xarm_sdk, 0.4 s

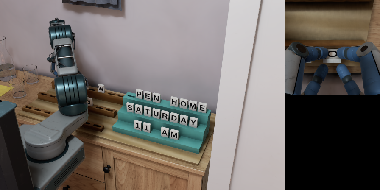R 611 325 103, 0 0 -100, 70 71 0, 30, tips 0 -24 157, 24 0 157, 0 24 158, -25 0 157. Base. Camera -654 -722 917, 78 36 -51, 42 -91 -1
arm.set_servo_cartesian([610.6, 325.0, 102.6, -179.8, 0.0, 135.4])
arm.set_gripper_position(157)
arm.move_thumb(0.0, -24.2, 157.2)
arm.move_index(24.4, 0.0, 157.3)
arm.move_middle(0.0, 24.4, 157.6)
arm.move_ring(-24.9, 0.0, 157.1)
base.move(0.0, 0.0, 0.0)

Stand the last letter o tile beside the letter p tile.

arm.set_servo_cartesian([610.8, 324.5, 93.2, -179.9, 0.0, 135.4])
arm.set_gripper_position(86)
arm.move_thumb(0.0, -17.8, 157.2)
arm.move_index(17.5, 0.0, 157.3)
arm.move_middle(0.0, 16.5, 157.6)
arm.move_ring(-18.6, 0.0, 157.1)
